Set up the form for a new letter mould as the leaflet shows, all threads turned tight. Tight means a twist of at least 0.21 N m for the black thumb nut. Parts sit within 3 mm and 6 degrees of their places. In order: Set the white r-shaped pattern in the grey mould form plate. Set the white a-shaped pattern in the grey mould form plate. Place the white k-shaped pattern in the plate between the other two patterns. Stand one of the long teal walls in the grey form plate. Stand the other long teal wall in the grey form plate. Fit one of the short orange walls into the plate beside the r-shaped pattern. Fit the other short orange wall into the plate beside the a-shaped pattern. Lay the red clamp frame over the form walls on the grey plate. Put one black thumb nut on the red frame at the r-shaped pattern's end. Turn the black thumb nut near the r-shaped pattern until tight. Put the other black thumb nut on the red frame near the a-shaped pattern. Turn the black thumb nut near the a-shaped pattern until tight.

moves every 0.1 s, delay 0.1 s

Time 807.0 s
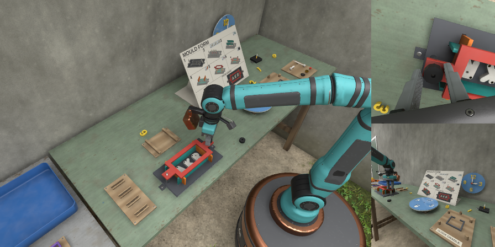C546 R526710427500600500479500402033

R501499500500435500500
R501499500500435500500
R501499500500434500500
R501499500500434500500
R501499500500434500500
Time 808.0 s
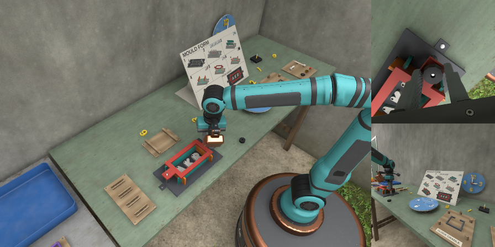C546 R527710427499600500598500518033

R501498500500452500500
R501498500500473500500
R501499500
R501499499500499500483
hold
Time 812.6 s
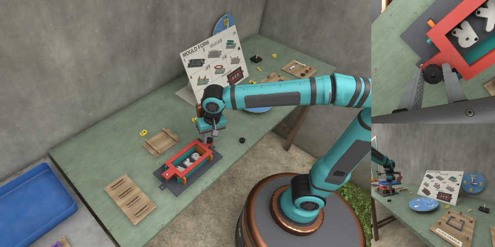C546 R527710427500600500404500471037

R501499500
R501494501
R502485501500499500500
R509477503501495502500
R519475506502489505500
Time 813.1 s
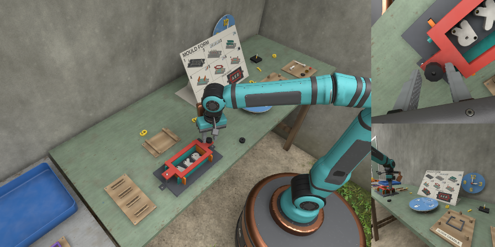C546 R527708427500600500404500471037

R527479509503484508503
R532485511505482511500
R533492512506481511500
R535498512506480509500
R537502512506479506505
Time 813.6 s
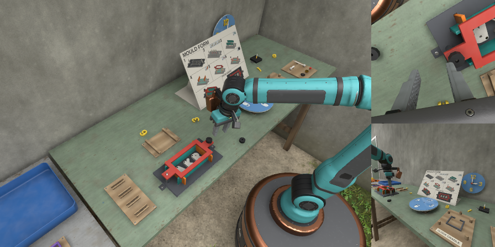C546 R538701431487599504414491449040

R538506513506478502500
R539509512504478497500
R538512511502478492500
R537515509500480489500
R535517508498481487500
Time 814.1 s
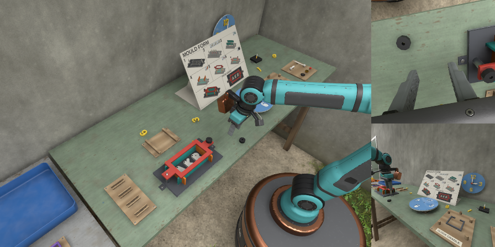C546 R556706437488599504438496422045

R531518507497483488500
R525518506498486491500
R518516504499490495500
R511511502500494498500
R506506501500496499500
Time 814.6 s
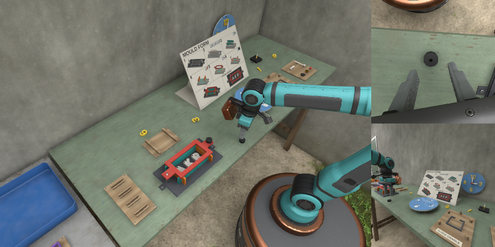C546 R566713439499600500453500412045

hold
hold
hold
R500505499
R500511499
R500519500
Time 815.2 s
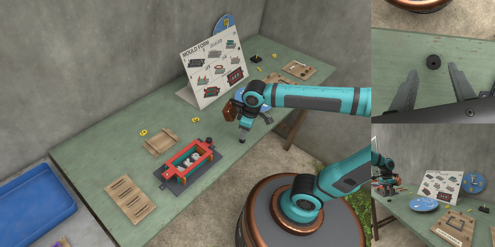C546 R566714440500600500455500410045

R500522500
R501522500
R500519500
R501513500
R500508499
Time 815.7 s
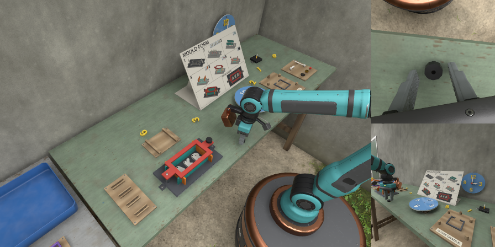C546 R566723440500600500455500410045

R501503499
hold
hold
R501499499500500500471
hold
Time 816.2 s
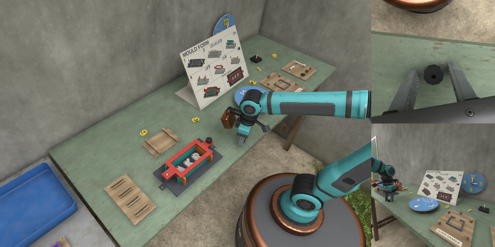C546 R566726440500600500455500410044

hold
R500499500
hold
hold
hold
